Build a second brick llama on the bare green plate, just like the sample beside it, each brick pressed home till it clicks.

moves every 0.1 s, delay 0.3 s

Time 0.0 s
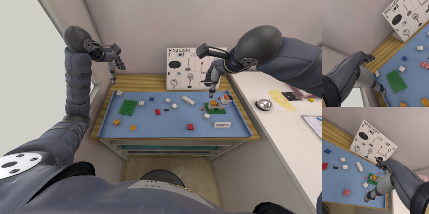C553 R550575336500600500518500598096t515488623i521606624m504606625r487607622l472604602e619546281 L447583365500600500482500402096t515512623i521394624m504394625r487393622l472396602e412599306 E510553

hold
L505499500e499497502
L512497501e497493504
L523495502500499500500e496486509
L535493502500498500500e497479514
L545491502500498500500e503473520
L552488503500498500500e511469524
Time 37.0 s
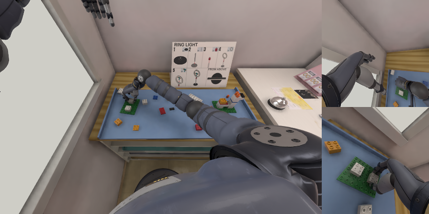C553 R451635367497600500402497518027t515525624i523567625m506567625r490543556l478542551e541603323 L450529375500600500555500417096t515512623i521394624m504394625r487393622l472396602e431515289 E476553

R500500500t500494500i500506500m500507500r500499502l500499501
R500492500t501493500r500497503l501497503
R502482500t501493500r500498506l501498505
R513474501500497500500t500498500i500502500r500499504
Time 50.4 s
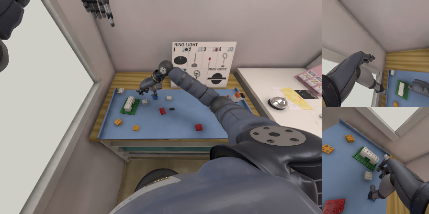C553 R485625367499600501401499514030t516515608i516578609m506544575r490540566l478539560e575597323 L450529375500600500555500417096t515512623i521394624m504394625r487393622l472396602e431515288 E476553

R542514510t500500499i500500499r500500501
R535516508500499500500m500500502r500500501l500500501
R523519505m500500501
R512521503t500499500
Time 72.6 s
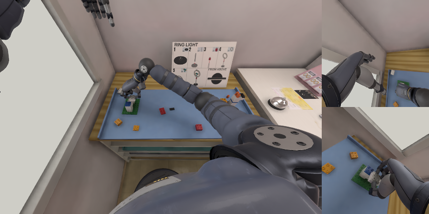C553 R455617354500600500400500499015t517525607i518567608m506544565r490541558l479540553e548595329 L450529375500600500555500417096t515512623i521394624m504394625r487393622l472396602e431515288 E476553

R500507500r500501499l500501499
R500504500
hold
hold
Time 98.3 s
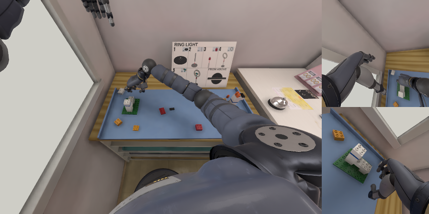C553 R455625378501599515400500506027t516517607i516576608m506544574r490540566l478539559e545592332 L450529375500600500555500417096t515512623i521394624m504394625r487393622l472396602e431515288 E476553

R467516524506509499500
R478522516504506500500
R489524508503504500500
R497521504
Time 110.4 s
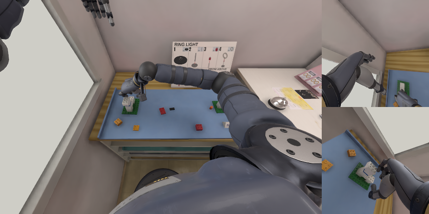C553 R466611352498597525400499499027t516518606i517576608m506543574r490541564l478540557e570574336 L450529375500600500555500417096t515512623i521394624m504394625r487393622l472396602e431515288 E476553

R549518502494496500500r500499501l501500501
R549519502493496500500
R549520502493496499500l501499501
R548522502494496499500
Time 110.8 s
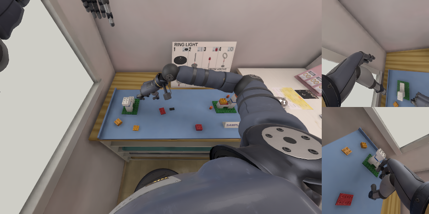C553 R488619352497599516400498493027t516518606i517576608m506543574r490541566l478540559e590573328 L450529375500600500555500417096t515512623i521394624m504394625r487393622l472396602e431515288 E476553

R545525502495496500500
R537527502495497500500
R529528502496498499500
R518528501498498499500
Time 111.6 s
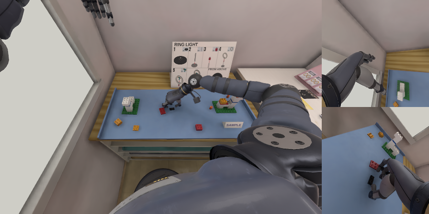C553 R517640353496600503401497485027t516518606i517576608m506543574r490540566l479539560e606573316 L450529375500600500555500417096t515512623i521394624m504394625r487393622l472396602e431515288 E476553

hold
hold
R499502500499500500500t501500500
hold
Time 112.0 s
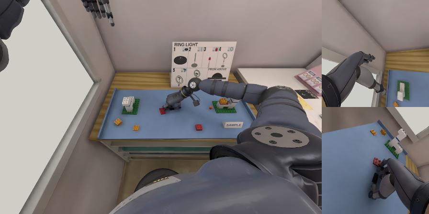C553 R517643353497600504401497485027t516518606i517576608m506543574r490540566l479539560e606574316 L450529375500600500555500417096t515512623i521394624m504394625r487393622l472396602e431515288 E476553

hold
R500502499500499500500t501504500i500496500
Ri500495500
R500502500500499500500t501505500i500495500
Ri501495500
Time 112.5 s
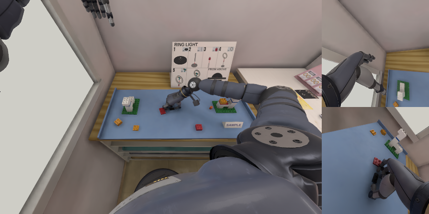C553 R517643353497600503401497485027t516518606i517576608m506543574r490540566l479539560e605574316 L450529375500600500555500417096t515512623i521394624m504394625r487393622l472396602e431515288 E476553

Ri500495500
Ri500495500
Rt500498500i501495500
Ri501495500
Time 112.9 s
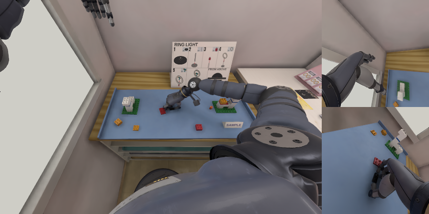C553 R518643353496600503401497484021t517521606i517570608m506543574r490540566l479539560e605574316 L450529375500600500555500417096t515512623i521394624m504394625r487393622l472396602e431515288 E476553

Ri501495500
Ri500495500
Ri499500500
Rt500504499i501497498m500500499r500500499l500501499
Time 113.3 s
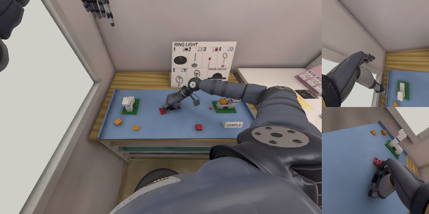C553 R517643353496600503401497484019t517520606i518565608m506543574r490540566l479539560e605574316 L450529375500600500555500417096t515512623i521394624m504394625r487393622l472396602e431515288 E476553

Rt500509499i501493497m500500497r500500497l500500497
Rt501511498i502490495l501500497
Rt500509498m500500497r500500497l501500497
Rt500510497i502487494m500500497r500500497l501501497
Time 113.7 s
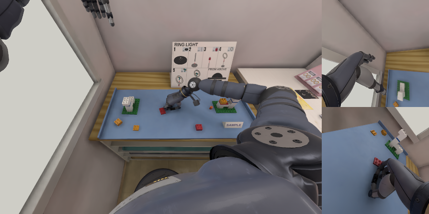C553 R517643353496600503401497484017t517522606i518564607m506543573r490540565l479539559e605574316 L450529375500600500555500417096t515512623i521394624m504394625r487393622l472396602e431515288 E476553

Rm500500497r500500497
Ri502487494m500500497r500500497l500500498
Rm500500497r500500497l500500498
hold
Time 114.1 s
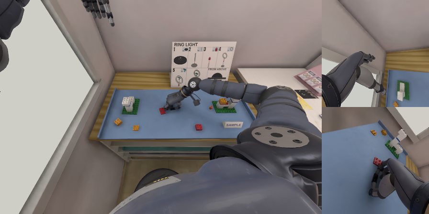C553 R518643353497600504401497484016t517523607i517565608m506544569r490540561l479540555e605574316 L450529375500600500555500417096t515512623i521394624m504394625r487393622l472396602e431515288 E476553

Rm500500497r500501497l500501498
hold
R498500499
R498497499m500501498r499501499l500501499
R494490499499500500500
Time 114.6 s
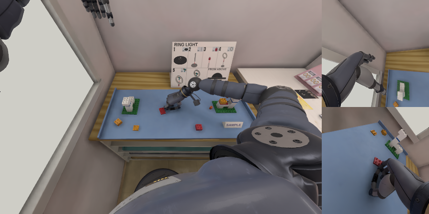C553 R518643353497600504401497484016t517523607i517565608m506544565r491541558l479540552e605574316 L450529375500600500555500417096t515512623i521394624m504394625r487393622l472396602e431515288 E476553

R489482499499501500500e497492506
R478476497499502500500t500509495r500502499e491495510
R467473496499503500500e484500514
R457473495498503499500e477503519
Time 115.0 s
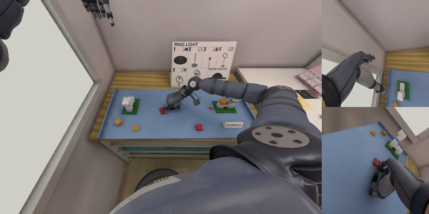C553 R516640353497600503401497484016t517524608i517565608m506545563r490542556l478541551e605573317 L450529375500600500555500417096t515512623i521394624m504394625r487393622l472396602e431515288 E476553

R452474495498504499500
R450476494498504500500
R450476493498504500500
R450476493498504500500
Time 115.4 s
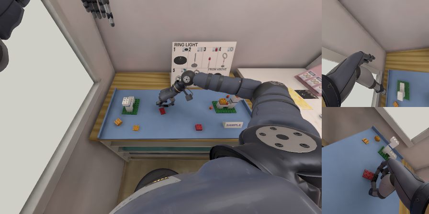C553 R501629351498600501401498488016t517524608i517565608m506545563r490543556l478541551e596573325 L450529375500600500555500417096t515512623i521394624m504394625r487393622l472396602e431515288 E476553

R450477494498504500500
R450478494498505500500e456496518
R450478494498505500500e456493516
R453481495498504500500e457493513
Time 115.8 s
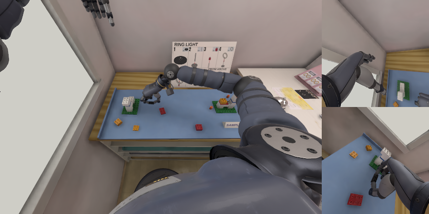C553 R480619348498600497400498494016t517524608i517565608m506545563r490543556l478541551e579574333 L450529375500600500555500417096t515512623i521394624m504394625r487393622l472396602e431515288 E476553

R458486495498503500500
R465492495499503500500
R472498496
R484504498500501500500
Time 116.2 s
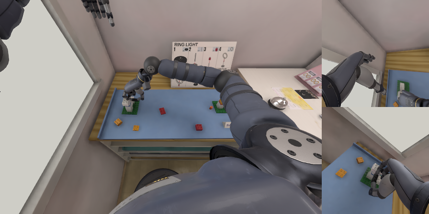C553 R459610346498600494400498501016t517524608i517565608m506545563r490543556l478541551e560571339 L450529375500600500555500417096t515512623i521394624m504394625r487393622l472396602e432515288 E476553

R494507499
R499507500
hold
hold
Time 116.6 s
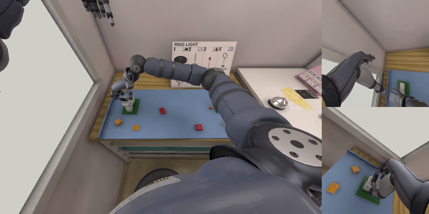C553 R450610345499600493400499503016t517524608i517565608m506545563r490543556l478541551e553572340 L451529375500600500555500417096t515512623i521394624m504394625r487393622l472396602e432515288 E476553

R500501500
hold
hold
hold
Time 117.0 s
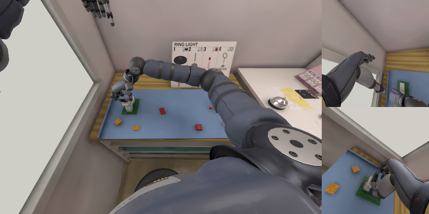C553 R449611345498600493400499503016t517524608i517565608m506545563r490543556l478541551e553573340 L451529375500600500555500417096t515512623i521394624m504394625r487393622l472396602e431515288 E476553

R501500500495499501500
R501500501490498501500
R501501501488497500500t499509494i503488495
R501501501488496500500
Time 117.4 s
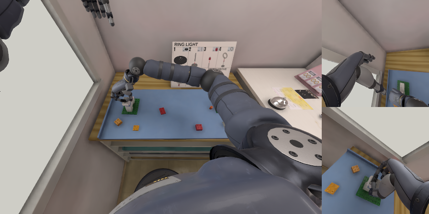C553 R449611345498600493400499503016t517524608i517565608m506545563r490543556l478541551e553573339 L450529375500600500555500417096t515512623i521394624m504394625r487393622l472396602e431515288 E476553

R501501501488496500500
R500501501488497500500
R500504501
R500507500
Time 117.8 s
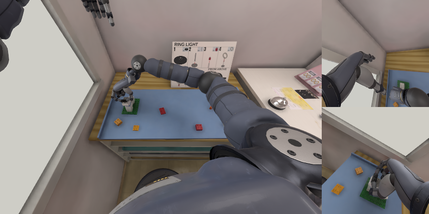C553 R450612345499596473400498498015t517525607i519566610m506545563r490543556l478541551e550576339 L450529375500600500555500417096t515512623i521394624m504394625r487393622l472396602e431515288 E476553

R500506499500500500500
hold
R501503500
hold
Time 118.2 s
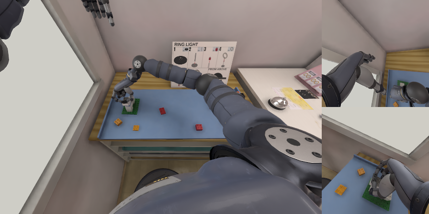C553 R450613345499594467400498497015t517525607i519566610m506545563r490543556l478541551e549577338 L450529375500600500555500417096t515512623i521394624m504394625r487393622l472396602e431515288 E476553

hold
R500499500500500500500
R500497500
R500498501498504500500t500507497i500486493
R500500501497508500500
R501501501496509500500
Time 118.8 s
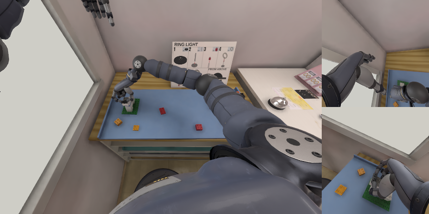C553 R450613345499594467400497497015t517525607i519567610m506545563r490543556l478541551e549577338 L450529375500600500555500417096t515512623i521394624m504394625r487393622l472396602e431515288 E476553

R502499501496509500500e508498500
R501501500497506500500
R500502500
R500503500
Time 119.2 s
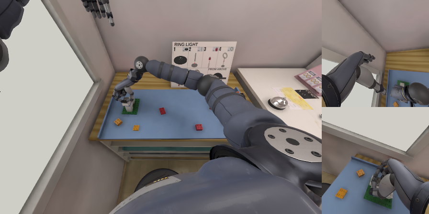C553 R450613345495592462400498509016t517525607i517566610m506545563r490543556l478541551e552578338 L451529375500600500555500417096t515512623i521394624m504394625r487393622l472396602e431515288 E476553

R500503500
hold
hold
hold
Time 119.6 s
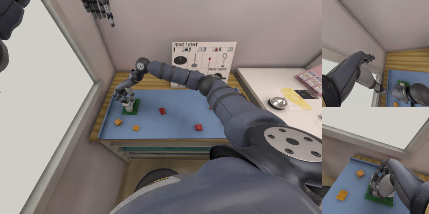C553 R450614345493592461401498511016t517525607i517566609m506545563r490543556l478541551e552578338 L450530375500600500555500417096t515512623i521394624m504394625r487393622l472396602e431515288 E476553

R499501500500493500500t500509495i503485493
R499501499500487500500i503485492
R499502499
R500502500500499500500
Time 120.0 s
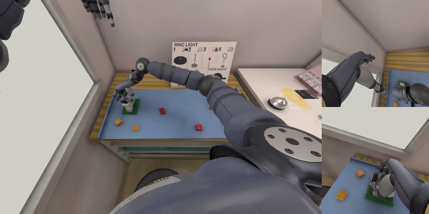C553 R450614345495592461400497507016t517525607i517566609m506545563r490543556l478541551e551578338 L450529375500600500555500417096t515512623i521394624m504394625r487393622l472396602e431515288 E476553

R500504500
R500505499
R500507500
R500508500
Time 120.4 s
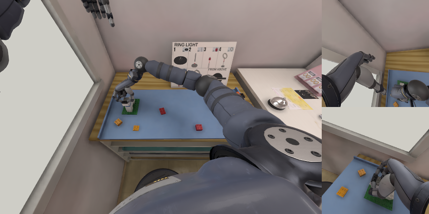C553 R450615345497592461400497501016t518524607i518566609m506545563r490543556l478541551e549579338 L450529375500600500555500417096t515512623i521394624m504394625r487393622l472396602e431515288 E476553

R500508500500501499500
hold
R500508500500500499500
hold
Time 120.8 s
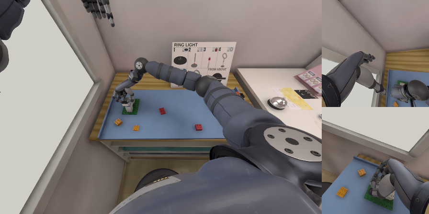C553 R450615345497592461400497501016t518524607i518566609m506545563r490543556l478541551e549579338 L450529375500600500555500417096t515512623i521394624m504394625r487393622l472396602e431515289 E476553

R500507500t498507497i502488495
R500505500t499503499i500496499
R500503500500500500500t500499500i500501500
R499502500t500497500i500502500
Rt500496500i500504500
Rt499495501i499505500
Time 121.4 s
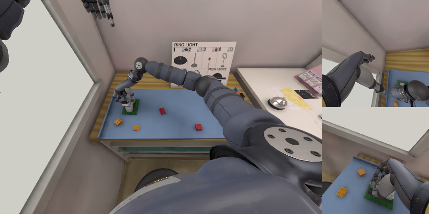C553 R450615345497592462400497501016t518524607i518566608m506545563r490543556l478541551e549579338 L450529375500600500555500417096t515512623i521394624m504394625r487393622l472396602e431515288 E476553

R500498500t498493500i499509499m500499505r500498504l500500503
R501491499t498497499i499506499m500498507l500499503
R504484500m500498508r500498507l501498506
R517486501504498500500m500500506r500500504l500499504
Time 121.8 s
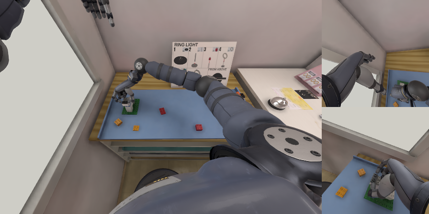C553 R450615345497592461400497501025t518518607i517572608m506544564r490543557l478541551e549579337 L450529375500600500555500417096t515512623i521394624m504394625r487393622l472396602e431515288 E476553

R532492502508495500500m500501504r500500504l500500503
R544501502511493501500m500501503l500500502e541495498
R549509502511492501500r500500502e546497494
R551514502511492501500r500500502
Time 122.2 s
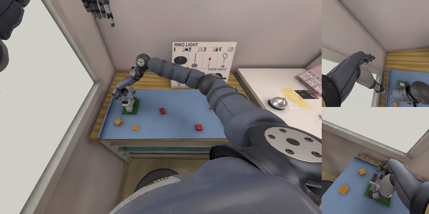C553 R457610345498594467400497498027t516518606i517576607m506543572r490541563l478540557e556577338 L451530375500600500555500417096t515512623i521394624m504394625r487393622l472396602e431515288 E476553

R549516502511492501500l500500501
R548518502512492501500r500499501
R547521503511492501500
R544526502510493502500l501499501
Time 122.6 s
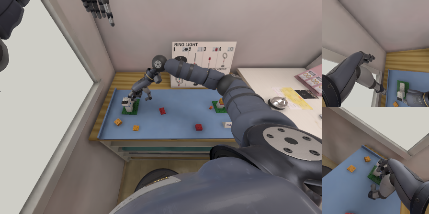C553 R478615347499599483401496486027t516518606i517576607m506543574r490541565l478540558e576576334 L450529375500600500555500417096t515512623i521394624m504394625r487393622l472396602e431515288 E476553

R539531502509494502500
R529534501506495501500
R519535501504497501500e513504489
R509532501
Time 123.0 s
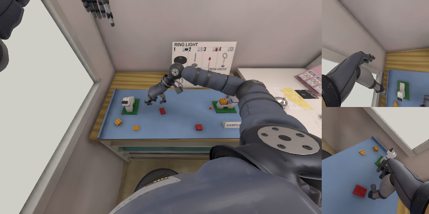C553 R496626348497600499403497475027t516518606i517576607m506543574r490540566l479539560e592577325 L450529375500600500555500417096t515512623i521394624m504394625r487393622l472396602e431515288 E476553

R502526501
R499519499
R500513500
R500507500
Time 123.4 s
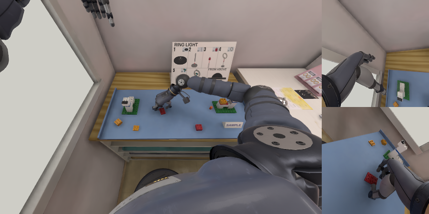C553 R502639349496600502404497472027t516518606i517576607m506543574r490540566l479539560e596579322 L450529375500600500555500417096t515512623i521394624m504394625r487393622l472396602e431515288 E476553

hold
hold
hold
hold
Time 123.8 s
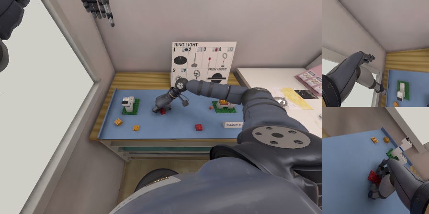C553 R501643349496600503404497472027t516518606i517576607m506543574r490540566l479539560e594581322 L450529375500600500555500417096t515512623i521394624m504394625r487393622l472396602e431515289 E476553

R500502500500499500500t500504500i500495500
R501502500
Rt500504500i500495500
Rt500504500i500495500
Ri500495500
Rt500502500i500495500
